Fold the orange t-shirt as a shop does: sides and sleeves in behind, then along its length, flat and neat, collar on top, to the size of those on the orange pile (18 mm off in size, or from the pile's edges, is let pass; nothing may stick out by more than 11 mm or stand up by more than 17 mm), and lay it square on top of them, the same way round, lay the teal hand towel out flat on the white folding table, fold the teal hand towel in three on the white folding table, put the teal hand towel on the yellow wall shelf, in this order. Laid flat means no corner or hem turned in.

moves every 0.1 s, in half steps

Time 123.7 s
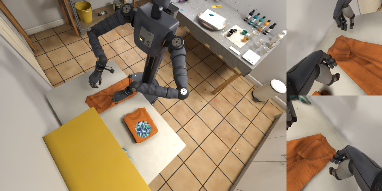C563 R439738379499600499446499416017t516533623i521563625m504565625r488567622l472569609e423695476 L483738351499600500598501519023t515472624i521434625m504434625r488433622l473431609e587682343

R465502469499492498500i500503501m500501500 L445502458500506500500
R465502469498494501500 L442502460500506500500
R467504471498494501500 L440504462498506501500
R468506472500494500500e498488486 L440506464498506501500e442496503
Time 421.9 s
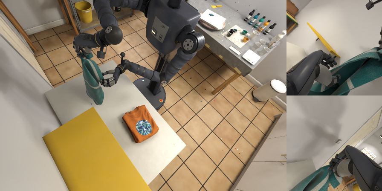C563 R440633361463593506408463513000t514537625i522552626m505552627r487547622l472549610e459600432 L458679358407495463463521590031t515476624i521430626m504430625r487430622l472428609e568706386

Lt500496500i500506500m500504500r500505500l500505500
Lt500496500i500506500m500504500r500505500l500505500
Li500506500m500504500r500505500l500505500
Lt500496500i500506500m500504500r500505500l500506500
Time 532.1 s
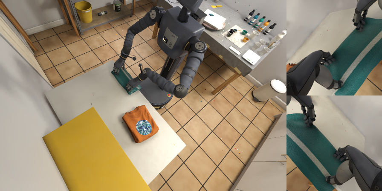C563 R480757432500600500440500420068t515506624i521588626m504589625r487589622l472590609e502723531 L510757393500600500593500536068t515495625i521412625m504412625r488412622l472410609e586682346

R500492500 L500494500l500504500
R500484500t500504500 L500484500l500502500
R502472501t501510500i500496500m500498500r500495500l500496500 L502472501t500499500i500501500m500501500r500504500l499501499
R506462505498500503500t501524497i500489499m500494499l500496500 L506460505499500504500t501484499i500508499m500504499r500506500l499502498
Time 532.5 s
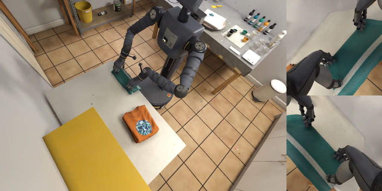C563 R480753432500600500440500420057t515512624i521584626m504584625r487583622l472585609e501722531 L510754393500600500593500536060t515491625i521417626m504417626r488416622l473418611e586680345

R516454512488498509500t500498500i500500499m499500500r500501500l500501500 L514452511495502514500t502471495i500515498m500508498e515486491
R524456521479498514500i500504500 L525454517492502524500t500502500i500498500m500499500r500498500l500499499e523496490
R532468527474498518500 L534468524488502529500l500494499e525514494
R535482530472498519500t500495500m500501500 L539482528488502531500e526530500
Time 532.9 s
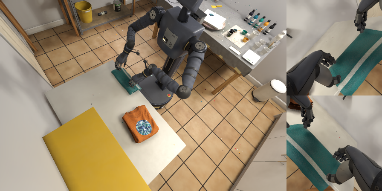C563 R485745436490599486442483420057t515511624i521583625m504583625r487584622l472586609e504720540 L514745396485599494592516535050t516484625i521420626m504418625r488418622l473417610e590680343

R534494529471498521500 L538494527487502533500
R533502526472498519500 L534504524487502533500
R532506525472498519500 L533508523488502531500
R532508525472498519500 L533510523488502531500
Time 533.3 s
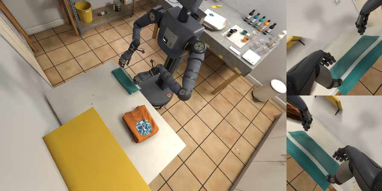C563 R491744440476591466448458426059t515510624i521584625m504584625r487584622l472586609e518719556 L521744401461591486586541530058t515489625i521417626m504417625r488417622l473414609e596690345

R529510525472498519500e594496552 L533510523490502533500e519544515
R527510524471498521500e613502540 L530510523490504533500
R527512521470498520500 L527512521488504531500
R525514520471498518500 L524516518488502531500
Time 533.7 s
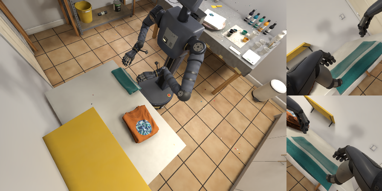C563 R497745445465577447457436437059t515510624i521584625m504584625r487584622l472586609e543719564 L527746406440578480574563524058t515489625i521417626m504417625r488417622l473414609e600699348

R524522518474498518500 L525520517490502533500e523550526
R524530518475498519500 L525524517490502530500e532554530
R525536520475498519500e675514388 L523532516490500530500e537558534
R525540517474498518500e612506397 L521536516490500533500e535556540
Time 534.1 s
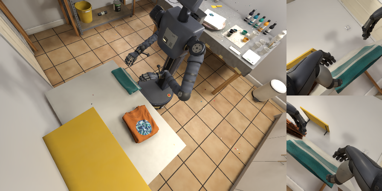C563 R502751449456560433467420449059t515510624i521584625m504584625r487584622l472586609e584723548 L532750409424560475557580518058t515489625i521417626m504417625r488417622l473414609e606711355

R517540513471498518500e554510420 L516540515490502533500e531552542
R511538509470498520500e513518444 L511540511490502533500e525546542
R502534501472500516500e484524465 L502538504491502528500e519540538
R495528494479500511500e470526480 L492530497493502522500e513530533
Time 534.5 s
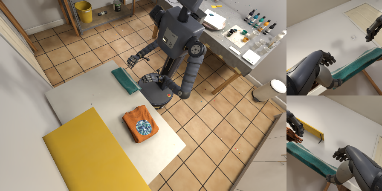C563 R504758450450538423479408468059t515510624i521584625m504584625r487584622l472586609e590727534 L534758411412538473536592512058t515489625i521417626m504417625r488417622l473414609e612721364

R490520490487500507500e469522488 L489522491495500514500e504518521
R490512490494500505500e475516496 L491514493497500508500
R494506495e486508499 L494506495
R497500498
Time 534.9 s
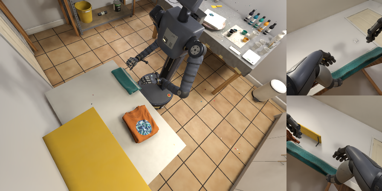C563 R502761449448531420483405474059t515510624i521584625m504584625r487584622l472586609e585730532 L532761410409531472529595509058t515489625i521417626m504417625r488417622l473414609e612724367

hold
hold
R500504500t500496500i500504500m500504500r500504500l500504500 L499502502t500504500i500496500m500497500r500496500l500497500
R500510497t500491500i500509500m500509500r500509500l501506499e488504506 L497508500t500509500i500491500m500491500r500491500l500492499
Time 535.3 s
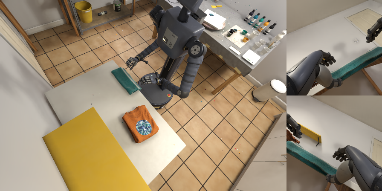C563 R502761448448531420483405474061t515509624i521585626m504585625r487585622l472588609e584730532 L532761410409531472530595509060t515490625i521416626m504416625r488416622l473413609e612724367

R495514494e481508505 L496516499
R492518491i500504500l500503499e477510500 L492520497l500496499
R487516487e475510496 L488516496
R484510485e474512498 L486510492
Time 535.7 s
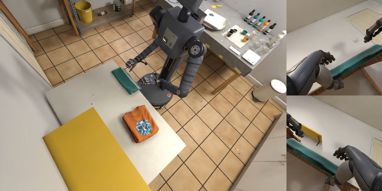C563 R501765446448531420483405474076t515501624i521592626m504592625r487593622l473592608e580732533 L530765409409531472529595509075t515498625i521408626m504408625r488408622l472406607e610725369

R481506482e470512502 L481504488
R478502480l500501500e466510504 L478500483
R475500480e464510505 L475500480
R473500482e462510503 L473500479
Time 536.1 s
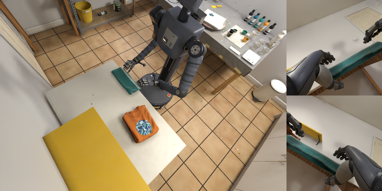C563 R496765442448531420483405474076t515501624i521592626m504592625r487593622l472593608e573735533 L525765406409531472530595509076t515498625i521408626m504408625r488408622l472406607e608724368

R475500480e462508503 L473500479
R476498482e462508503 L475500480
R476498482e463508502 L476498482
R476498482 L476498482
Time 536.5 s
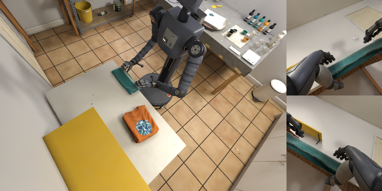C563 R491765439448531420483405474076t515501624i521592626m504592625r487593622l472593608e564737534 L520765402409531472530595509076t515498625i521408626m504408625r488408622l472406607e606723367

R478498483 L478498483
R481498485 L481498485
R487498490 L487498490
R492498494 L492498494
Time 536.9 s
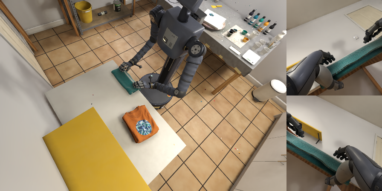C563 R486765435448531420483405474076t515501624i521592626m504592625r487593622l472593608e561738532 L515765399409531472530595509076t515498625i521408626m504408625r488408622l472406607e604722366

hold
hold
hold
R500498500
R500494500 L500496500
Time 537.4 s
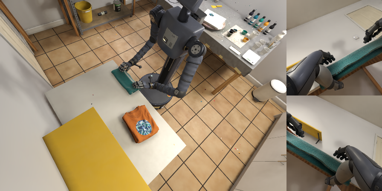C563 R486765435448531420483405474076t515501624i521592626m504592625r487593622l472593608e560738531 L515765398409531472530595509076t515498625i521408626m504408625r488408622l472406607e604722366

R500490500 L500490500
R502488501 L500486500
R503486502 L503484502
R505482504 L505482504
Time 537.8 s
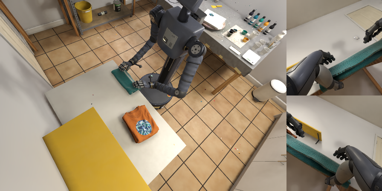C563 R486762435448531420483405474077t515501624i521592626m504592625r487593622l472593608e561738533 L515762398409531472530595509076t515499625i521408626m504408625r488408622l472406607e605721365

R506482505 L506482505
R508484506 L508484506
R509484507 L509484507
R509482507 L509484507
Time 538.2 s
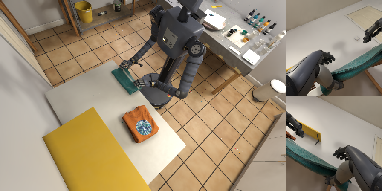C563 R488758436448531420483405474077t515501624i521592626m504592625r487593622l473593608e563736535 L517759400409531472530595509076t515499625i521408626m504408625r488408622l472406607e606720363

R508484506 L508482506
R506484505 L506482505
R503482502 L503484502
R503486502 L503486502e496492495
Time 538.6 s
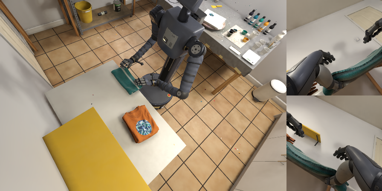C563 R489755437448531420483405474077t515501624i521592626m504592625r487593622l473593608e565735537 L518755401409531472530595509076t515499625i521408626m504408625r488408622l472406607e608719362

R502490501 L502490501
R502494501 L499494502
hold
hold
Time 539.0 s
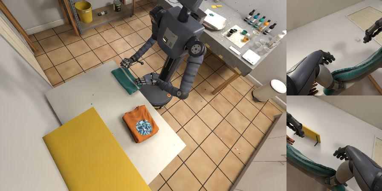C563 R489753438448531420483405474077t515501624i521592626m504592625r487593622l472593608e565735538 L518753401409531472530595509076t515499625i521408626m504408625r488408622l472406607e607718361

L502500501
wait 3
Rt500501500m500499500r500499500l500499501 Lm500501500l500501500
R500502500t500505500i500496500m500495500r500495500l500495501 L501502498t500496500i500504500m500505500r500504500l500504502
R500504503l500496501 L503504500
R500506503t500505500i500496500m500495500r500495500l500493501 L502506501i500504500m500505500r500504500l500509501
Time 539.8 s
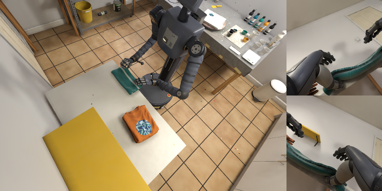C563 R489754438448531420483405474070t515504624i521589626m504588625r487589622l473588609e565735538 L519754401409531472530595509070t516496625i521411626m504412625r488411622l472409609e607718361

R500506503t500505500i500496500m500495500r500495500l500494500 L502506501t499497500i500504500m500505500r500504500l500507501
R502506501t500505500i500496500m500495500r500495500 L502504501t499497500i500504500m500505500r500504500l500505500
R502506501t500505500i500496500m500495500r500495500l500496500 L502504501t500496500i500504500m500505500r500504500l500504500
R502506501t499504500i500496500m500495500r500495500l500495500 L502506501i500504500m500505500r500505500l500504500
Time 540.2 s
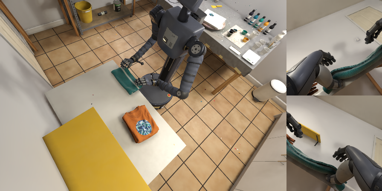C563 R490755438448531420483405474059t516510624i521584626m504583625r488583622l473582609e565735538 L519755401409531472530595509061t515493625i521416626m504418625r488416622l473418609e607719362

R502504501t499504500i500496500m500495500r500495500l500495500 L502506501t500496500i500504500m500505500r500505500l500504500
R502504501t500504500i500495500m500495500r500495500l500495500 L502504501t500496500i500505500m500505500r500505500l500504500
R502506501t500504500i500495500m500495500r500495500l500495500 L503504500t500496500i500505500m500505500r500505500l500504500
R500506503t500504500i500495500m500495500r500495500l500495500 L503506500t500496500i500505500m500505500r500505500l500504500
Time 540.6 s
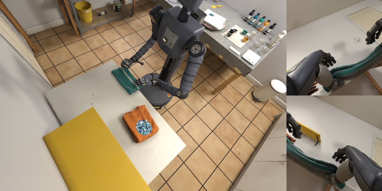C563 R490756438448531420483405474048t515514624i521579626m504576625r488576622l473575609e565735538 L520756401409531472530595509050t515488625i521422626m504424625r488422622l472423609e608719362

R500504503t500504500i500495500m500495500r500495500l500495500 L503506500t500496500i500505500m500505500r500505500l500504500
R500506503t500505500i500495500m500495500r500495500l500495500 L502506501t500495500i500506500m500505500r500506500l500504500
R502506501t500505500i500494500m500495500r500495500l500495500 L502506501t500495500i500506500m500505500r500506500l500505500
R502504501t500505500i500494500m500495500r500495500l500495500 L502504501t500495500i500506500m500505500r499506500l500505500
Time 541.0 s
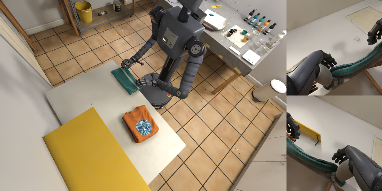C563 R490757439448531420483405474036t515520624i521572626m504570625r488570622l472568609e565735538 L520758401409531472530595509038t515483625i521429626m504431625r488429622l472429609e608720363

R502504501t500505500i500494500m500495500r500495500l500495500 L503504500t500494500i500506500m500505500r499506500l500505500
R502506501t500505500i500494500m500495500r500495500l500495500 L503506500t500494500i500506500m500505500r500506500l500505500
R502506501t500505500i500494500m500495500r500495500l500495500 L502506501t499494500i500506500m500505500r500506499l500505500
R502506501t500505500i500494500m500495500r500495500l500495500 L502506501t499494500i500506500m500505500r500506499l500506500
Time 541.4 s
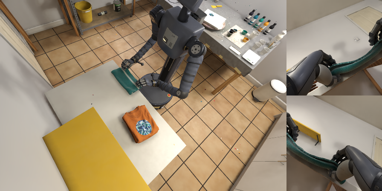C563 R490759439448531420483405474024t515525625i521564626m504563625r488563622l472562609e566735537 L520759402409531472530595509025t515477625i521436626m504437625r487437622l472435609e608720364

R500506503t500506500i500494500m500495500r500495500l500495500 Lt500494500i500506500m500505500r500506500l500506500
Rt499506500i500494500m500495500r500495500l500495500 L503504500t500493500i500507500m500505500l500506500
R500504500t499506500i500494500m500495500r500495500l500495500 L502506501t500493500i500507500m500505500r500505500l500506500
R502506501t500506500i500493500m500495500r500495500l500494500 L502506501t500492499i500508499m500506499r500506500l500506500
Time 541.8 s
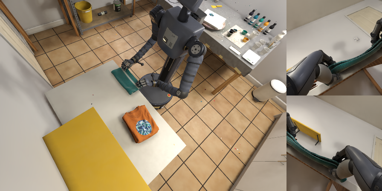C563 R491760440448531420483405474011t515532625i521557626m504557626r488557622l472555609e565735537 L521760402409531472530595509015t515472626i521442627m504442626r487443622l472443609e608721364

R502506501t500506500i500493500m500494500r500494500l501494500 L502504501t500490499i500509498m500506499r500506500l501506500
Rt500507499i500492498m500494499r500494500 Lt500495499i500509498m500507499r500506500l501506500
Rt500506499i500492498m500493499r500494500 L500502500i500504499r500506499
Rt500505499i500496499m500492499r500495499l500499500 Lm500507499
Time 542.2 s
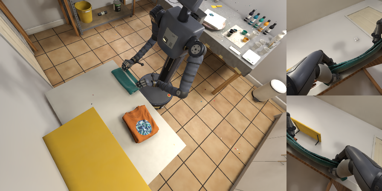C563 R491760440448531420483405474007t515531626i521551626m503554627r487551623l473550609e565735537 L521760402409531472529595509012t514474626i521447626m504446626r487449622l473450610e608721364

Rt501521494i499489496m501494497 Lm500507499
Rt503536486i498481492m502491494 Lt502481496i499507498m500504498
Rt505546477i497475488m502487492 Lt504467489i499514494m500506495
Lt506456480i498521489m501510493
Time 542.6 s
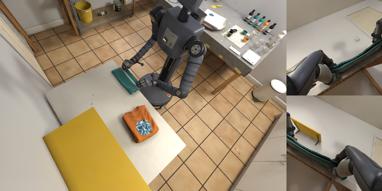C563 R491760440448531420483405474004t515534626i520552626m505553627r487550622l472549609e565735537 L521760402409531472529595509006t514470625i522449626m504448626r487450622l473451610e608721364

Lt506456478i496523488m501512493r502507497
Lr502507497
Li496523488
hold
R500500500 L500500497
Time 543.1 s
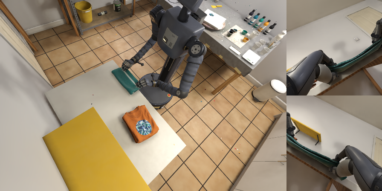C563 R491760440448531420483405474003t516534626i521552626m508553627r487550622l472549609e565735537 L521760402409531472529595509003t513467625i522450626m503448626r487451622l473451610e608721365

R498494499501498498500 L498496496501500498500
R495486496502498497500 L496488495502498497500
R492476494504500495500 L493476492504498495500
R491468493504500495500 L490466490505500494500
